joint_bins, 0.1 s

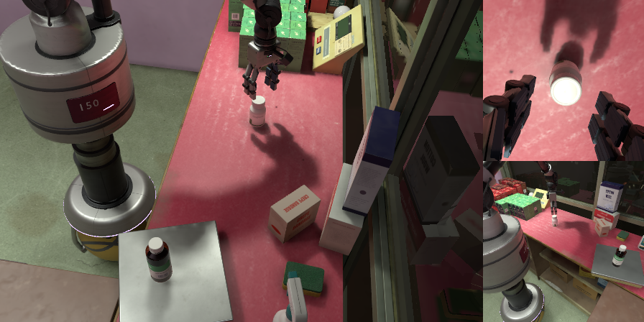R joints -55 55 84 0 41 55, 346 454 151, 0 0 -100, 0 -100 0, 68. Torso joints 177. Camera 1164 -260 1031, -52 41 -75, 59 81 4

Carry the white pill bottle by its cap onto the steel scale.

128 131 127 128 126 128 145 128
